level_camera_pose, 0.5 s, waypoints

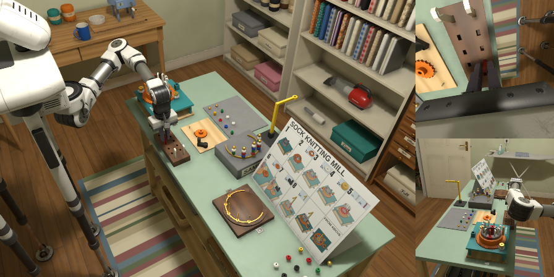R -185 1008 1058, 0 100 0, -86 0 -52, 12. Base. Camera 1083, 0 69 72, 100 0 0
R454752514500600500414500448012 B500500500

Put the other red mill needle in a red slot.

R454752514500600500414500448000
